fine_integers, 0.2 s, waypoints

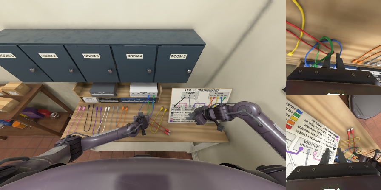R 402 -309 184, 32 32 -89, -70 72 1, 25. L 470 15 41, 57 6 -82, -11 99 0, 16. Base. Head 0 52. Camera 129 -2 768, 61 0 -79, 0 -100 0
40217,-30908,18435,-10109,24945,2530,2496,46991,1534,4110,-1363,25259,450,1588,0,0,0,-10,9068

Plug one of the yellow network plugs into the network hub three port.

40203,-30909,18431,-10111,24944,2529,2496,46953,1533,3932,-1327,25272,429,1587,3,2,-1,-4,9070
